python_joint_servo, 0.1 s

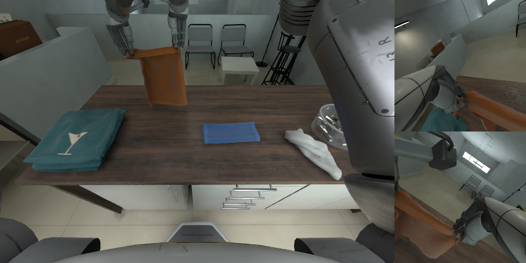R joints 120 23 -104 43 -73 59 -135, 789 93 1200, 7 8 -99, 100 4 8, 0, tips 17 40 134, 25 55 136, 4 52 135, -11 51 131. L joints 123 51 -124 63 -84 68 -101, 787 300 1174, 11 1 -99, -66 -74 -8, 0, tips 16 -38 135, 25 -54 136, 8 -55 138, -11 -51 131. Torso joints 683. Base. Head 0 49. Camera 136 2 1379, 66 0 -75, 0 -100 0
right.servo_j([2.088, 0.400, -1.813, 0.748, -1.268, 1.027, -2.361])
right.gripper.move(0.000)
right.move_thumb(0.017, 0.040, 0.134)
right.move_index(0.025, 0.055, 0.136)
right.move_middle(0.004, 0.052, 0.135)
right.move_ring(-0.011, 0.051, 0.131)
left.servo_j([2.151, 0.894, -2.171, 1.094, -1.461, 1.190, -1.757])
left.gripper.move(0.000)
left.move_thumb(0.016, -0.038, 0.135)
left.move_index(0.025, -0.054, 0.136)
left.move_middle(0.008, -0.055, 0.138)
left.move_ring(-0.011, -0.051, 0.131)
torso.move(0.683)
base.move(0.000, 0.000, 0.000)
head.move(0.001, 0.849)

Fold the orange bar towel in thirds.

right.servo_j([2.081, 0.384, -1.813, 0.731, -1.270, 1.023, -2.363])
right.move_thumb(0.023, 0.082, 0.112)
right.move_index(0.019, 0.030, 0.123)
right.move_middle(0.006, 0.041, 0.128)
left.servo_j([2.131, 0.907, -2.167, 1.104, -1.471, 1.157, -1.772])
left.move_thumb(0.022, -0.084, 0.111)
left.move_index(0.018, -0.029, 0.123)
left.move_middle(0.005, -0.039, 0.128)
head.move(0.002, 0.849)
